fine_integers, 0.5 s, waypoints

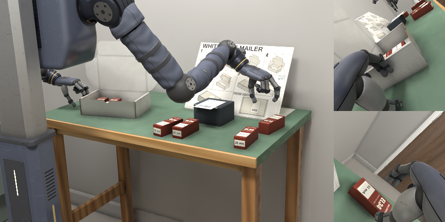R 500 -563 915, 0 -18 -98, -2 -98 18, 60, tips 15 9 125, 24 84 126, 6 84 125, -10 40 66, -21 39 60. L 481 252 842, 9 -45 -89, -17 87 -46, 52, tips 15 -13 125, 24 -80 125, 6 -80 125, -9 -40 66, -21 -39 60. Base. Camera -1080 -984 1355, 85 44 -28, 45 -89 -4
49984,-56281,91499,29619,-249,52,5969,1495,941,12461,2421,8430,12552,645,8389,12512,-989,3998,6596,-2146,3887,5974,48119,25241,84189,-2898,29898,-7333,5243,1511,-1288,12460,2356,-8039,12540,616,-8024,12525,-947,-4015,6581,-2128,-3886,5987,0,0,0

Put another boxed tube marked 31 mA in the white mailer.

50008,-58827,87862,29466,-3489,-324,6026,1511,870,12458,2420,8447,12553,638,8376,12508,-993,3990,6590,-2160,3888,5942,48132,25262,84195,-2895,29903,-7334,5235,1498,-1320,12457,2354,-8055,12541,615,-7993,12520,-950,-3984,6548,-2112,-3885,5991,3,0,-2
